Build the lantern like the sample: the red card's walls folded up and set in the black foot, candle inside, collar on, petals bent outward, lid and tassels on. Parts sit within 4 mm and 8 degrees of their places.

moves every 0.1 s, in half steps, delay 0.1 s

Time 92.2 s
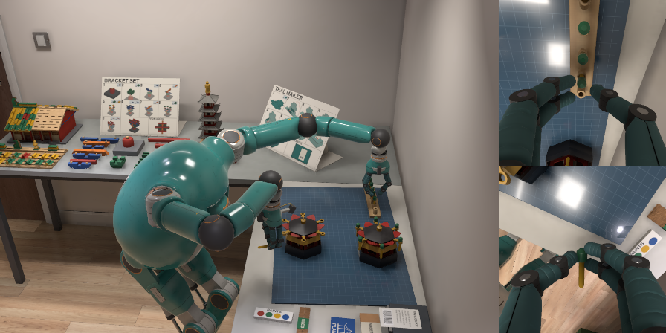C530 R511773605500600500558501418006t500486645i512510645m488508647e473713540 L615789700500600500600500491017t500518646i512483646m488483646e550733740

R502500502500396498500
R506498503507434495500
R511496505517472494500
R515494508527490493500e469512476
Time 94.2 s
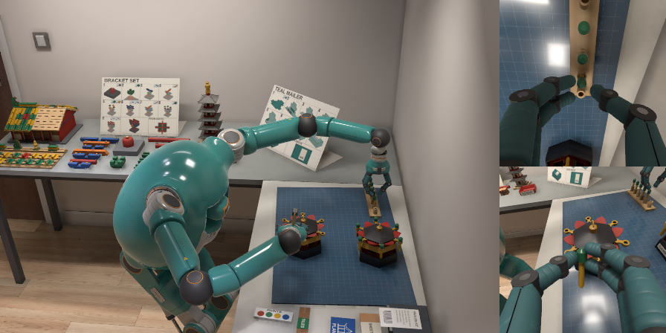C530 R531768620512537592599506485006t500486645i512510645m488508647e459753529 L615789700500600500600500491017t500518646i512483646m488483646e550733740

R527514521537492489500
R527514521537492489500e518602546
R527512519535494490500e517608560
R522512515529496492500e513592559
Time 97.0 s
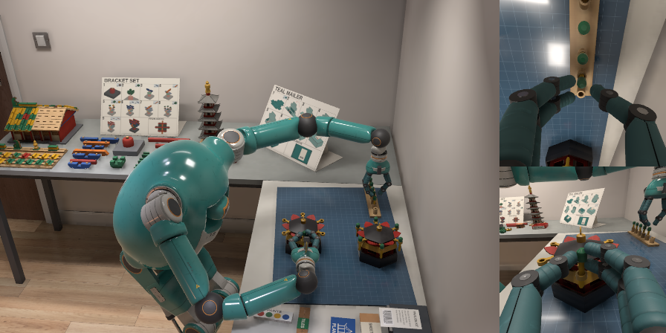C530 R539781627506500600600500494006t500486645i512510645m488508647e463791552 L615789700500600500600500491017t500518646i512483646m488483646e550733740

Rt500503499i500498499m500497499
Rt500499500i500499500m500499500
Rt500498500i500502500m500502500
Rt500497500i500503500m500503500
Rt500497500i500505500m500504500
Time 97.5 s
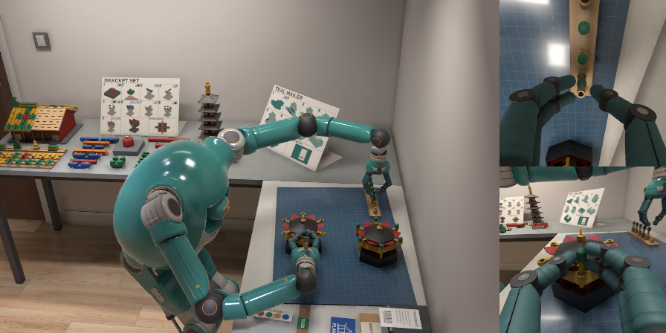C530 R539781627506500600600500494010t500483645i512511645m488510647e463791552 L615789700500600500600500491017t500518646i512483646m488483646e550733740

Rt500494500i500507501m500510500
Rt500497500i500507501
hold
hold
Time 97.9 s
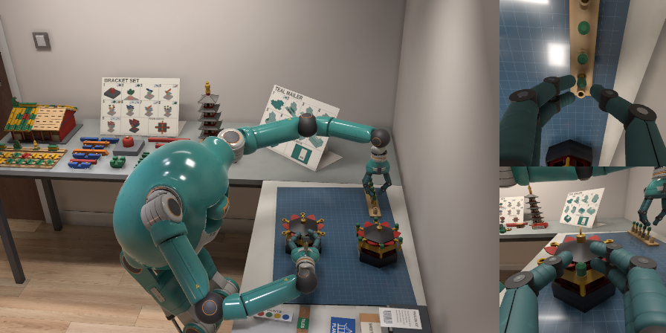C530 R539781627506500600600500494022t500479645i512518646m488519647e463791552 L615789700500600500600500491017t500518646i512483646m488483646e550733740

Ri500502500
R500500496
R499498488
R499494478
R498488470
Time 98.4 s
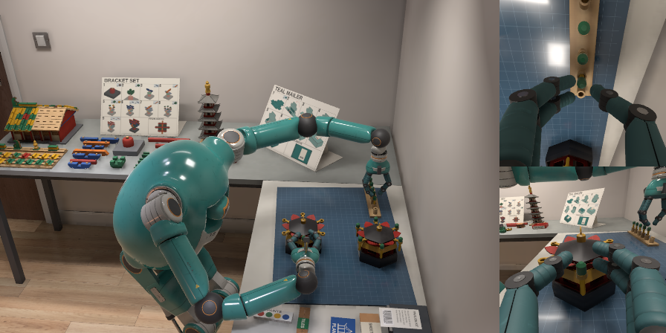C530 R539781625506500600600500494024t500479645i512520646m488520647e462791551 L615789700500600500600500491017t500518646i512483646m488483646e550733740

R499486474
R498492486
hold
hold
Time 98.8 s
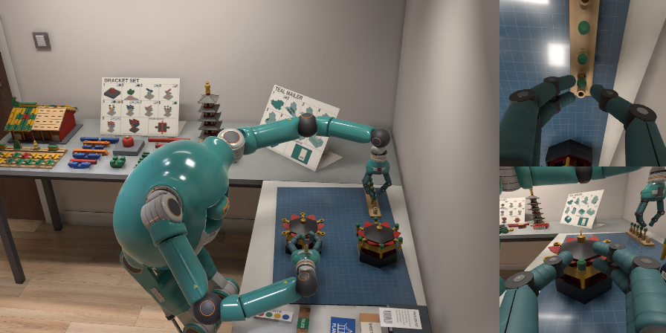C530 R539779621506500600600500494024t500479645i512520646m488520647e462790550 L615789700500600500600500491017t500518646i512483646m488483646e550733740

hold
R493492491490500501500 L500512500t500494499i500505500m500504500
R481480478480500502500 L502522500500498500500
R472470467472500501500 L500526500t500495500
R467466462466498502500 L500522500t500496500i500505500m500504500
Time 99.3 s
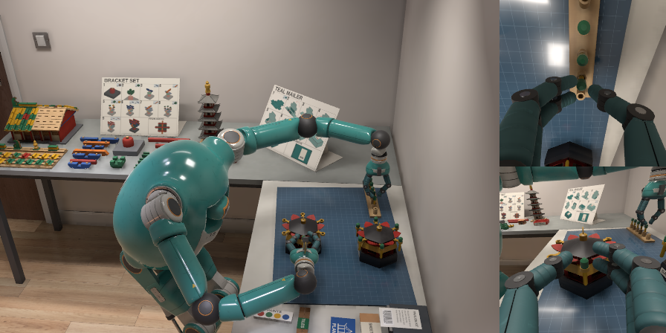C530 R536777618506509599600500494024t500479645i512520646m488520647e459784543 L615792700500600500600500492009t500513645i512487646m488486646e550735740

R465464458462498503500 Lt500496500i500505500m500504500
R463466458462500503500 L500504500t500495500i500505500
R463472460462500503500 Lt500501500i500505500m500499500
R465478460462500503500 L500496500t500498499i500502499m500501499
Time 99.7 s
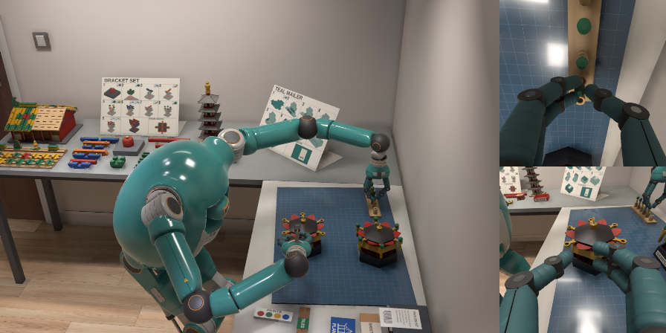C530 R529770609506536593600500494024t500479645i512520646m488520647e456769533 L615794700500600500600500492004t500510646i512491647m488488647e551735740

R467484464462498503500 L500474500t500494497i500504498m500504498
R472488467462498503500 L498446496t500494497i500502498m500504499
R472492471462500503500 L480424486t500495498
R472496469462500503500e490442483 L461418475
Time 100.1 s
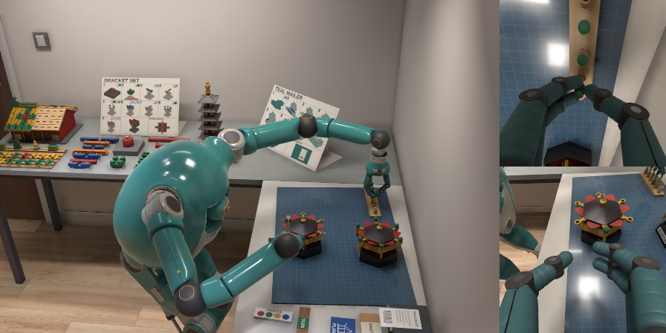C530 R522768601505561579600500494024t500479645i512520646m488520647e453756528 L614787700500600500600500492003t500510645i512491647m488488646e550731740

R470500469462500503500 L439430459i500504499
R472500469462500503500 L423448447e490472519
R472500471462500503500e500472496 L416460442500500502500t500495498m500504498e490476513
R472500469462500503500e498462496 L414464440i500504498m500505498e491480505
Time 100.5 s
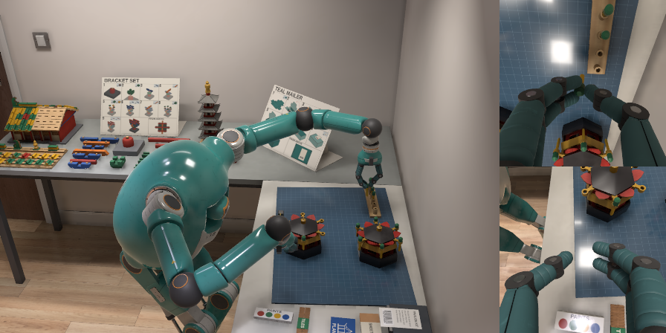C530 R516768594504581559600500494024t500479645i512520646m488520647e452746526 L600773691501600500600499492003t500510645i512491647m488488646e548725744

R470502469462500503500 L412472440t500494498i500505498
R470498469462500503500 L412470438
R470502471462500503500 L410476439i500504498
R472502471462498503500 L410476437
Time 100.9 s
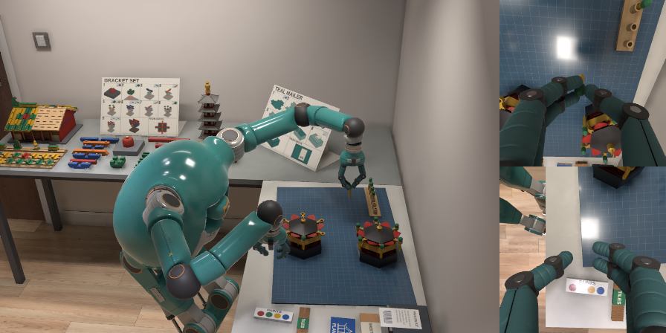C530 R509769587502594534600500494024t500479645i512520646m488520647e451738525 L581766678501600500600499492003t500510645i512492646m488489646e548723743

R472502471462498505500 L410478439
R472502471464500502500e502466502 L410480439e512488466
R477502477470500502500e496460500 L410482437e511484462
R484500482478500503500e500472502 L408486437e514488452
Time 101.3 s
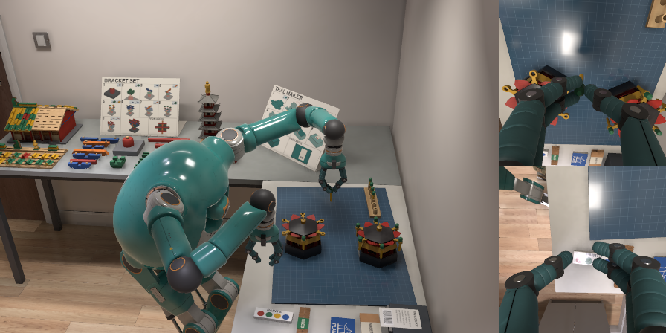C530 R504769580501600508600500494024t500479645i512520646m488520647e451732525 L562762665500600500600500492002t500510645i512491646m488489646e550720736

R493500491488500501500 L408488437e515488442
R498500498 L410492437e514488436
L410496437e512486432
L408502437
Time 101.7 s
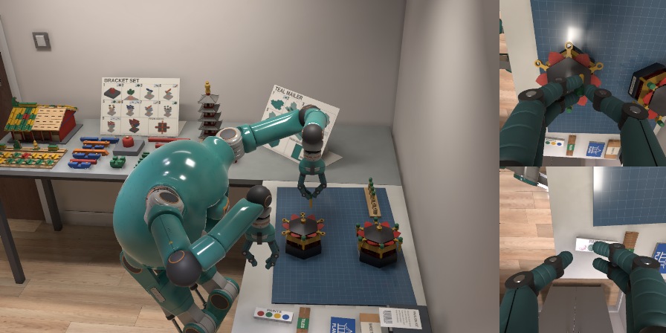C530 R502769578500600500600500494024t500479645i512520646m488520647e452730526 L542759652500600501600500492002t500510645i512491646m488489646e553718722

L410514439
L418528444
L447542462
L473546481
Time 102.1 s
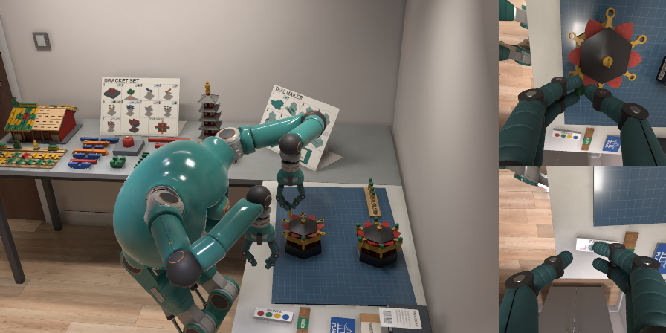C530 R502769578500600500600500494024t500479645i512520646m488520647e452730525 L524763640500600501600500492002t500510645i512491646m488489646e554718706

L491532495
L498510500498500500500
hold
hold
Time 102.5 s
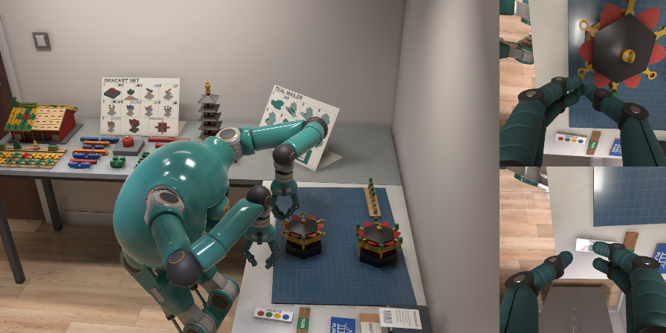C530 R502769578500600500600500494024t500479645i512520646m488520647e452730526 L522769639500600500600500492002t500510645i512491646m488489646e555721705

L502514498
L501526496
L500528498
L500524500
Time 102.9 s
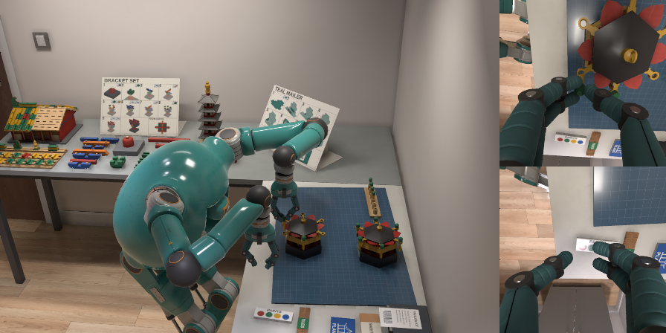C530 R502769578500600500600500494024t500479645i512520646m488520647e452730525 L522772638500600500600500492002t500510645i512491646m488489646e555723705

L500530500
L500538500
L502542502e502520504
L502538502e503516506
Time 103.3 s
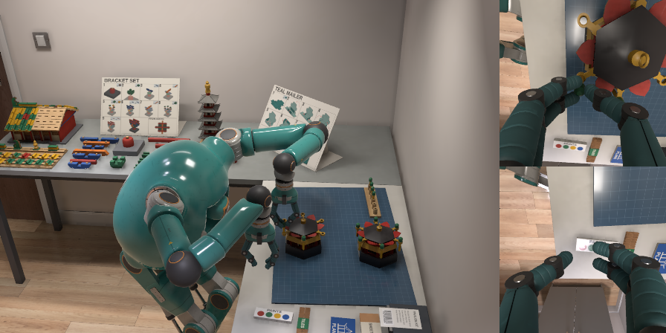C530 R502769578500600500600500494024t500479645i512520646m488520647e452730525 L522779638500600500600500492002t500510645i512491646m488489646e556727705

L500522500e500506500
L500508500e500504500
Le500502500
hold
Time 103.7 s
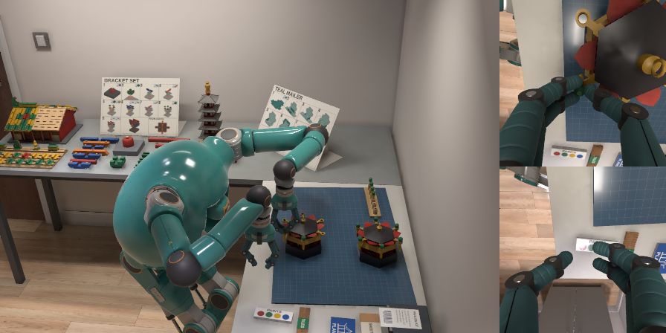C530 R502769578500600500600500494024t500479645i512520646m488520647e451730525 L522783638500600500600500492002t500510645i512491646m488489646e556728706

Lt500495498i500503499m500504499
Lt500498500i500501500m500501500
Lt500501500i500499500m500499500
Lt500502500i500498500m500498500
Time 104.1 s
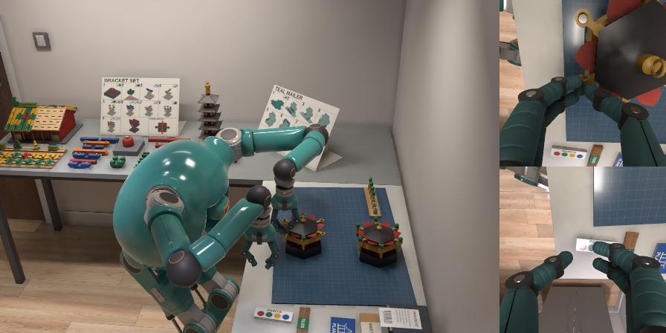C530 R502769578500600500600500494024t500479645i512520646m488520647e452730526 L522783638500600500600500492004t500510646i512491647m488488647e556728706

Lt500503500i500497500m500497500
Lt500504500i500496500m500496500
Lt500505500i500494500m500495500
Lt500504500m500497500
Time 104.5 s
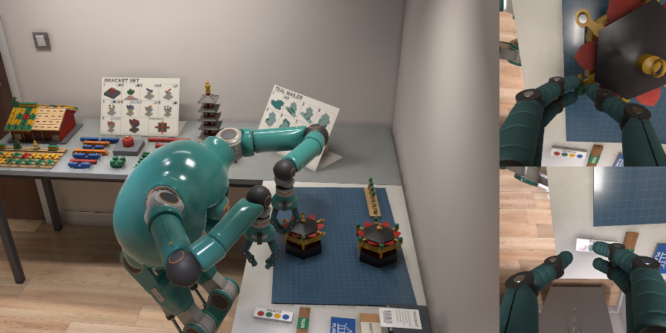C530 R502769578500600500600500494024t500479645i512520646m488520647e452730526 L522783638500600500600500492011t500514646i512487647m488485647e556728706

Lt500503500m500499500
Lm500501500
hold
L498500500
L496496500
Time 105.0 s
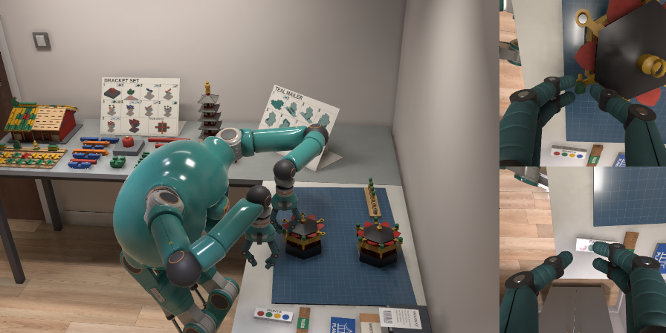C530 R502769578500600500600500494024t500479645i512520646m488520647e452730525 L522783638500600500600500492017t500517646i512484647m488483647e556728706

L496486500
L498478500
L502482500
hold
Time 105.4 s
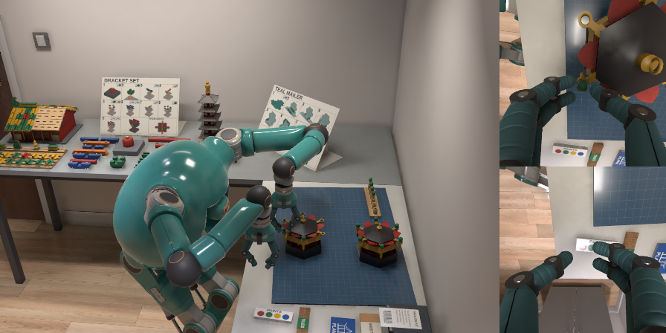C530 R502769578500600500600500494024t500479645i512520646m488520647e452730525 L521780638500600500600500492017t500518646i512483647m488484647e556727705

L500500500
hold
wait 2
L507476505
L518452514
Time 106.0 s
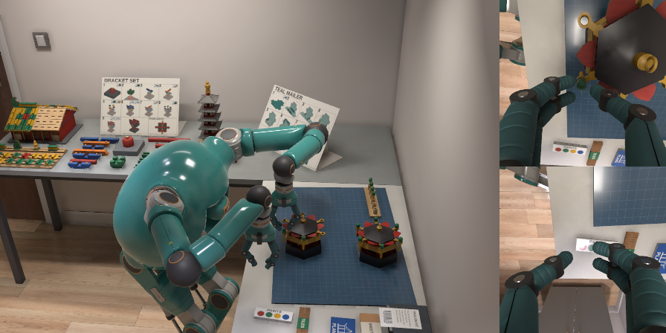C530 R502769578500600500600500494024t500479645i512520646m488520647e452730525 L522779638500600500600500492017t500518646i512483647m488484647e556726706

R500500500 L542450533
L567462552
L582474562
L587484566e486496586
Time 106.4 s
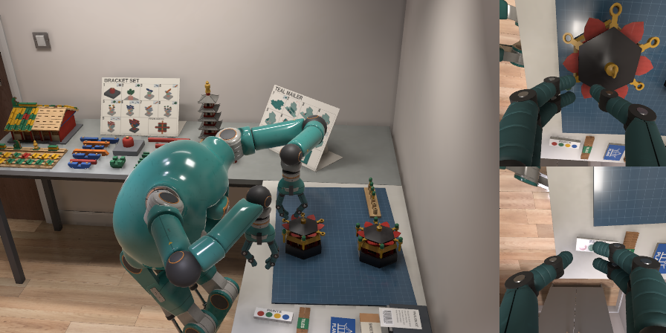C530 R502769578500600500600500494024t500479645i512520646m488520647e451730525 L532770646500600500600500492017t500518646i512483647m488484647e554723720

L585494568e482496583
L585498568e479496575
L587502566
L587504566
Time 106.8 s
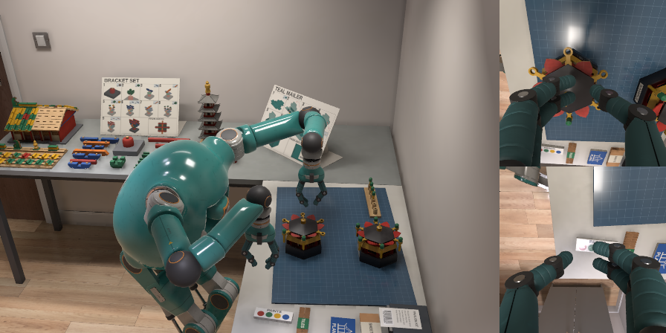C530 R502769578500600500600500494024t500479645i512520646m488520647e451730525 L551768661500600500600500492017t500518646i512483647m488484647e550722737

L587508566
L587510566
L585510566
L585512566
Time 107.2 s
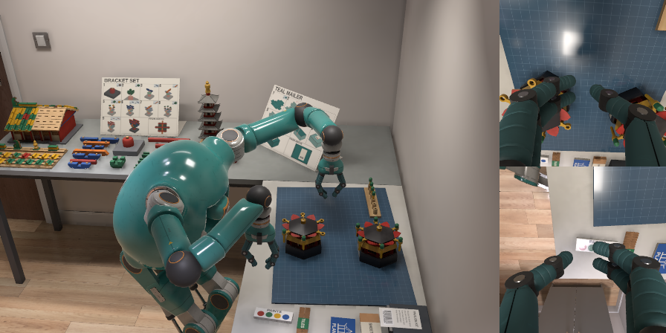C530 R502769578500600500600500494024t500479645i512520646m488520647e451730525 L570770674499600499600500492017t500518646i512483647m488484647e546724746

L585516566
L585518566e494504513
L584518564e497502506
L584520564e504506498
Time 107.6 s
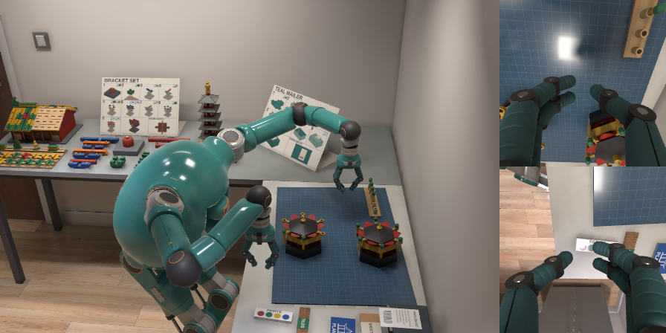C530 R502769578500600500600500494024t500479645i512520646m488520647e452730525 L588774689499600499600501492017t500518646i512483647m488484647e545725750

L584524564e507508491
L582530564
L580536561502500498500
L573542555
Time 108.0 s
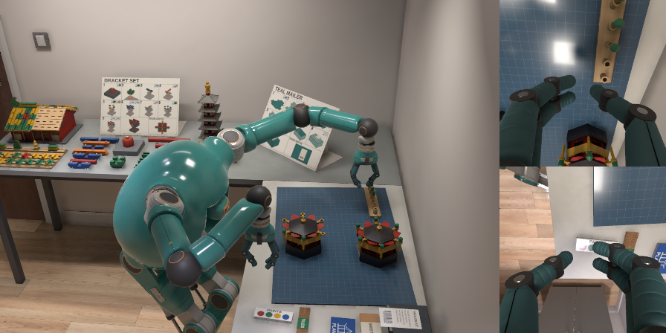C530 R502769578500600500600500494024t500479645i512520646m488520647e452730525 L606779702499600499600501492017t500518646i512483647m488484647e547728747

L551546538
L527546521
L509528507
hold
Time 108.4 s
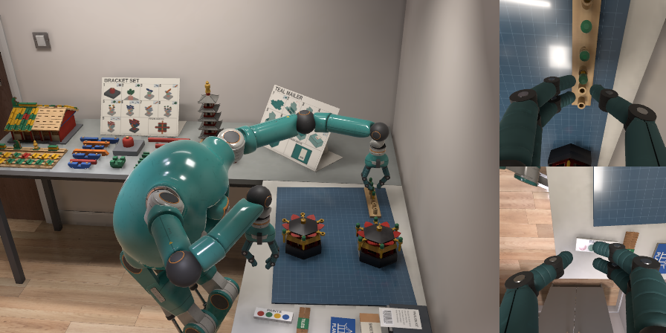C530 R502769578500600500600500494024t500479645i512520646m488520647e452730525 L615789709500600500600500492017t500518646i512483647m488484647e549732744

L500500498
hold
hold
hold
L500510500t500494500i500505500m500505500
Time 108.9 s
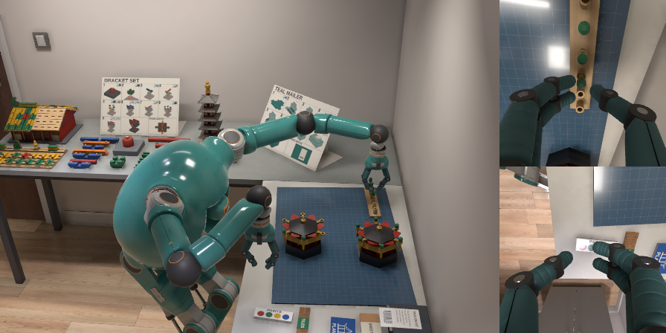C530 R502769578500600500600500494024t500479645i512520646m488520647e452730525 L616789709500600500600500492017t500518646i512483647m488484647e549732744

L500522500
L500526500t500494500i500505500m500505500
L500522500t500494500i500505500m500505500
L500512500t500494500i500505500m500505500
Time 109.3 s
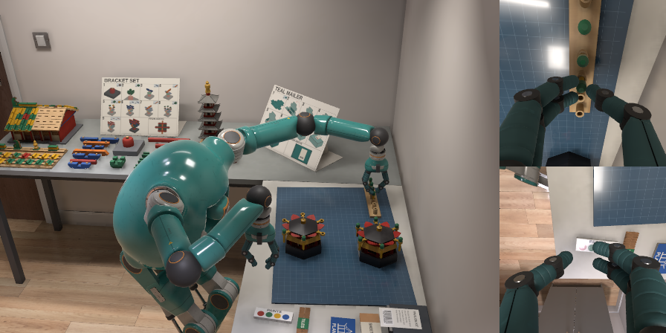C530 R502769578500600500600500494024t500479645i512520646m488520647e452730525 L616793709500600500600500492006t500512646i512488647m488488647e549734744

Lt500498499i500501499m500501499
Lt500496497i500503498m500503498
L500498500t500494496i500505497m500504497
L500474500
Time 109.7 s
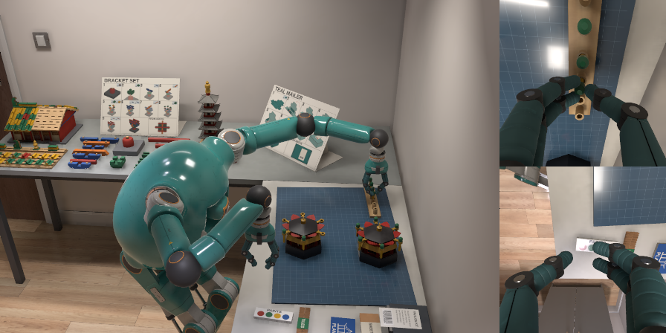C530 R502769578500600500600500494024t500479645i512520646m488520647e452730525 L616794709500600500600500492004t500510645i512489646m488490646e549734744

L496446497t500494498
L474432485t500494498m500504499
L448436470
Re500498500 L426450459e480468533
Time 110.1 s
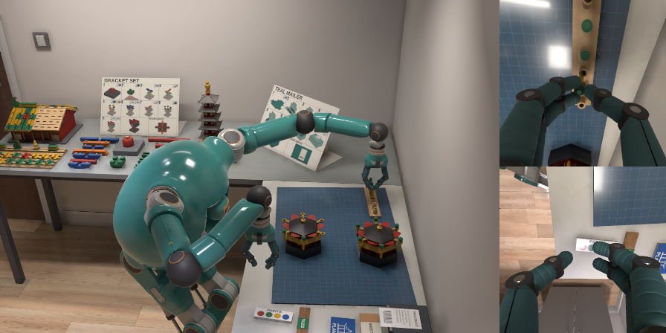C530 R502769578500600500600500494024t500479645i512520646m488520647e452730525 L612783707500600500600500492003t500510645i512490646m488490646e547729747

L413464450e478474533
L407472447e481480527
L405478445e484482520
L405478445
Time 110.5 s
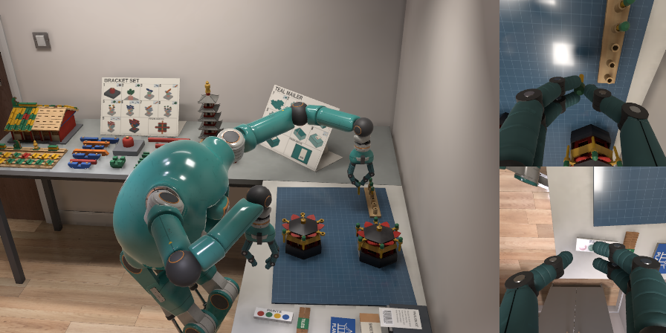C530 R502769578500600500600500494024t500479645i512520646m488520647e451730525 L593775697501600501600499492003t500510645i512490646m488490646e543724753

L404478443498500502500
L402480444
L405482445
L405482445
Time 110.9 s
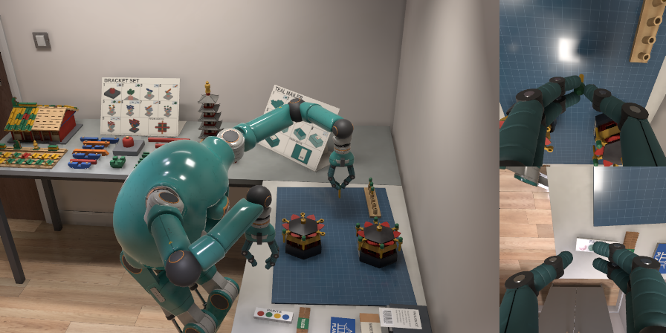C530 R502769578500600500600500494024t500479645i512520646m488520647e451730525 L572771685501600500600499492003t500510645i512490646m488490646e542722753

L404484443
L404484443e516486468
L404484443e519486461
L403486445
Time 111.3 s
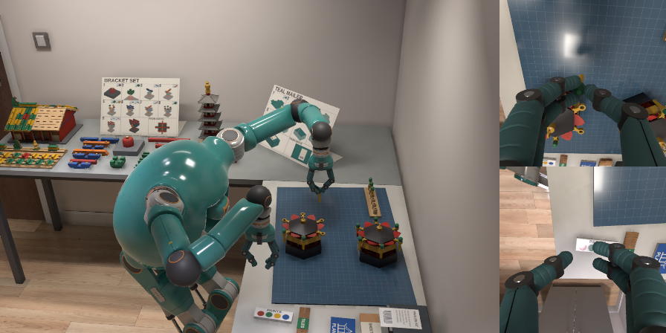C530 R502769578500600500600500494024t500479645i512520646m488520647e451730525 L552767674501600500600499492003t500510645i512490646m488490646e545720746

L403490445
L404490443
L409498447
L433512462498500502500
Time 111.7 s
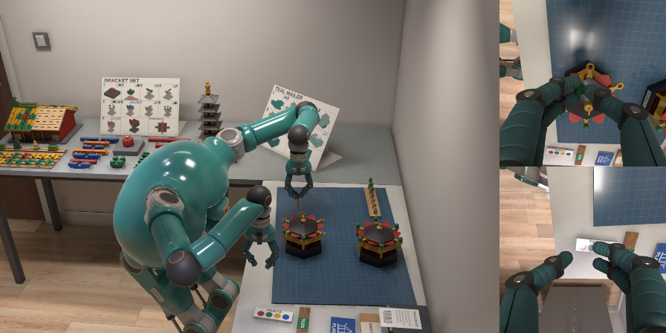C530 R502769578500600500600500494024t500479645i512520646m488520647e452730526 L531765662501600500600499492003t500510645i512490646m488490646e551718731

L461524477
L483520490
hold
hold
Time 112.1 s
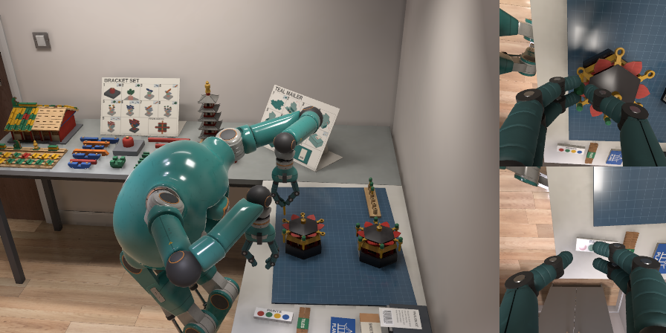C530 R502769578500600500600500494024t500479645i512520646m488520647e452730526 L523768658500600500600500492003t500510645i512490646m488490646e553720726

hold
L500512500
L500524498
L500528498e502508500
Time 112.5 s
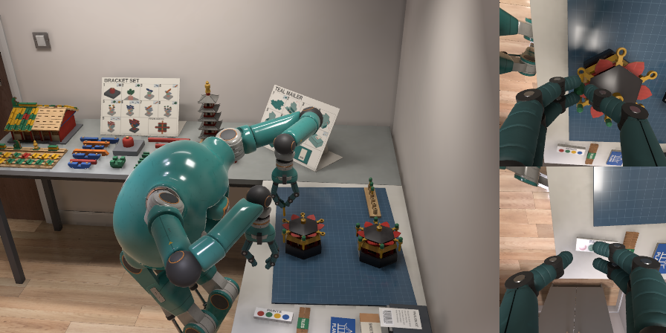C530 R502769578500600500600500494024t500479645i512520646m488520647e452730525 L523771658500600500600500492003t500510645i512490646m488490646e553721726

L500528500
L500532502
L500538500
L500540500
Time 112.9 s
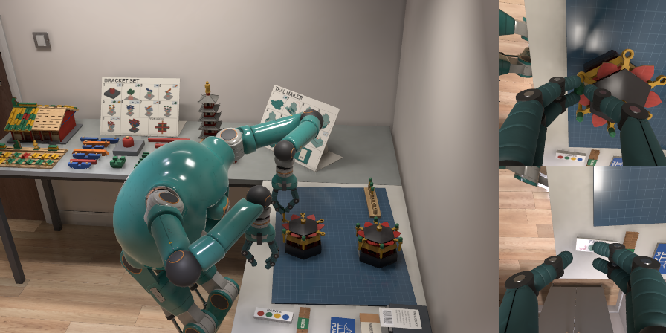C530 R502769578500600500600500494024t500479645i512520646m488520647e451730525 L523778658500600500600500492003t500510645i512490646m488490646e554724727

L500538500
L500524500
hold
hold
